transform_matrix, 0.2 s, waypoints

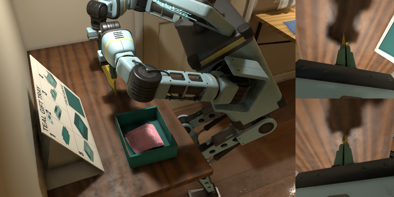R 577 -194 119, 0 0 -100, -96 -28 0, 2. L 517 16 120, 0 1 -100, 96 27 0, 2. Base. Camera 473 998 823, -8 -76 -65, -100 9 2
right matrix: 0.278 -0.961 0.000 0.577 -0.961 -0.278 0.000 -0.194 0.000 0.000 -1.000 0.119; gripper: 0.002
left matrix: -0.269 0.963 0.003 0.517 0.963 0.269 0.007 0.016 0.006 0.005 -1.000 0.120; gripper: 0.002
base: 0.000 0.000 0.000

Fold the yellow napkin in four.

right matrix: 0.269 -0.963 0.000 0.582 -0.963 -0.269 0.000 -0.175 0.000 0.000 -1.000 0.123; gripper: 0.001
left matrix: -0.267 0.964 0.003 0.524 0.964 0.267 0.009 0.035 0.008 0.005 -1.000 0.123; gripper: 0.003
